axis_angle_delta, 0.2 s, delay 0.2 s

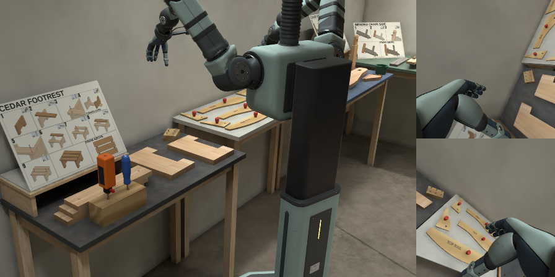R 496 -258 341, 0 0 -100, 100 0 0, 81, tips 13 -10 103, 18 89 104, 3 90 105, -11 90 102. L 513 221 431, 0 0 -100, -100 0 0, 81, tips 13 10 103, 18 -89 104, 3 -89 105, -11 -90 102. Base. Camera -1020 1074 832, 75 -53 -38, -57 -82 2

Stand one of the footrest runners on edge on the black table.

right position: 0.4 0.1 -0.2; rotation: -0.28 0.93 0.24 0.1
left position: 0.5 0.0 -0.2; rotation: -0.04 1.00 0.00 0.1
base: 0.0 0.0 0.0
